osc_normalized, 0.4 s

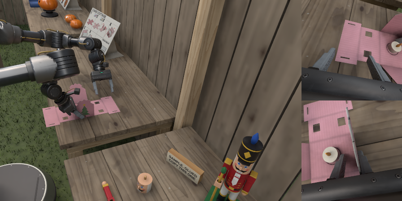R 476 6 17, 57 12 -81, 22 -98 1, 31. L 612 162 47, 14 -70 -70, -98 -21 0, 80. Base. Camera 513 -1007 819, 25 78 -57, 97 -24 10

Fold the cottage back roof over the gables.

[0.000, 0.000, 0.000, 0.000, 0.000, 0.000, 0.44, 0.038, 0.008, -0.132, 0.000, 0.000, 0.000, -0.46, 0.000, 0.000, 0.000]
